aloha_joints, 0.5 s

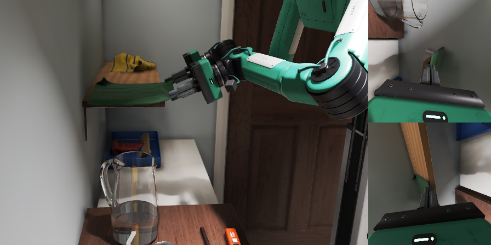R joints 4 16 -42 117 -33 -63 -39, 554 -88 363, 91 0 -42, -42 0 -91, 2. L joints 36 36 -79 118 -23 -79 -5, 553 110 365, 91 0 -41, 41 0 91, 2. Torso joints 937. Base. Camera 639 1175 618, -10 -95 -30, -99 10 2
[0.625, 0.630, -1.376, 2.065, -0.408, -1.372, -0.087, 0.02, 0.078, 0.277, -0.727, 2.037, -0.568, -1.101, -0.682, 0.02, 0.937, 0.000, 0.000, 0.000]

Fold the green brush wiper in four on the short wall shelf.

[0.693, 0.633, -1.322, 2.178, -0.151, -1.503, -0.188, 0.03, 0.137, 0.243, -0.703, 2.151, -0.388, -1.357, -0.833, 0.03, 0.938, 0.000, 0.000, 0.000]
